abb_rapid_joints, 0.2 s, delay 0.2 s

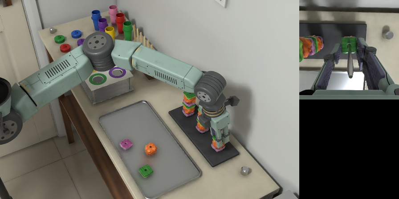R joints -24 104 93 76 88 85 -65, 866 -145 84, 24 5 -97, 21 -98 0, 34. Torso joints 605. Base. Camera 421 -857 1049, 21 68 -70, 95 -30 -1
MoveAbsJ [-23.5,104.0,92.8,76.2,88.4,84.6,-64.8], vmax, fine, tool0;
g_MoveTo 34.0;
Set_torso [605.4];
Set_base [0.0,0.0,0.0];

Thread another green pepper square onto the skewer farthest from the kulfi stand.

g_MoveTo 44.1;
Set_base [0.0,0.1,0.0];
